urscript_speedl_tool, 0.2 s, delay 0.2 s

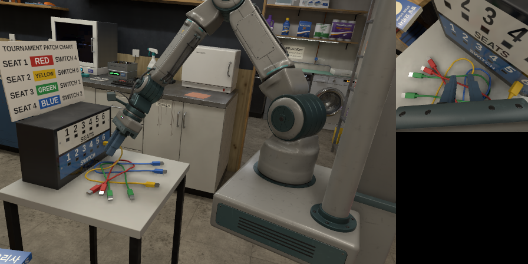R -237 369 814, -47 84 -27, -51 -1 86, 21. Base. Camera 453, 3 33 94, 100 -10 0

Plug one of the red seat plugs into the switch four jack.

speedl(in_tool([0.063, -0.089, 0.091, 0.50, 0.09, -0.85]), a=5)
rq_move(207)
set_base([0.000, 0.000, 0.00])
